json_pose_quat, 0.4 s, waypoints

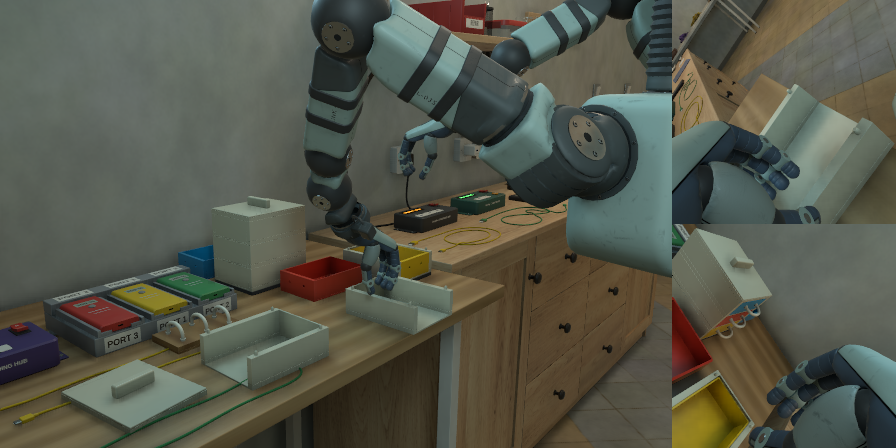R 508 53 226, 15 5 -99, 91 39 15, 19, tips 13 23 104, 18 55 105, 3 55 105, -10 55 102. L 375 244 66, -1 0 -100, -11 99 0, 25, tips 12 -21 104, 18 -58 105, 4 -59 105, -10 -58 102. Base. Camera -392 850 399, 81 -55 -23, -56 -83 0
{"right": {"position": [0.508, 0.053, 0.226], "rotation": [0.048, 0.547, 0.834, 0.060], "gripper": 0.019, "thumb": [0.013, 0.023, 0.104], "index": [0.018, 0.055, 0.105], "middle": [0.003, 0.055, 0.105], "ring": [-0.010, 0.055, 0.102]}, "left": {"position": [0.375, 0.244, 0.066], "rotation": [0.003, 0.056, -0.998, 0.000], "gripper": 0.025, "thumb": [0.012, -0.021, 0.104], "index": [0.018, -0.058, 0.105], "middle": [0.004, -0.059, 0.105], "ring": [-0.010, -0.058, 0.102]}, "base": [0.000, 0.000, 0.000]}

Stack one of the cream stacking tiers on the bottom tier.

{"right": {"index": [0.018, 0.056, 0.105], "middle": [0.003, 0.054, 0.105], "ring": [-0.011, 0.055, 0.102]}, "left": {"position": [0.375, 0.243, 0.034], "gripper": 0.018, "thumb": [0.013, -0.025, 0.104], "index": [0.018, -0.055, 0.105], "middle": [0.004, -0.058, 0.105], "ring": [-0.010, -0.057, 0.102]}}
